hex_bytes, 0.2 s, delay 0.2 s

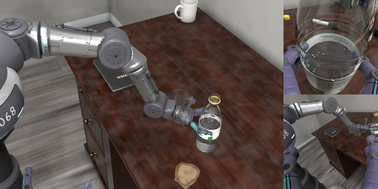R -136 468 299, 16 12 98, 95 23 -19, 83, tips 0 -50 96, 8 49 97, -8 49 97. L 201 729 659, 94 27 -22, -23 0 -97, 54, tips 0 33 96, 8 -33 97, -8 -33 97. Camera 829, 0 68 73, 100 0 0

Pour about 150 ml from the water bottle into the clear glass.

80080080080080080000080080080080080080080080080088480F7767F08316B587B800800800800800800800800800
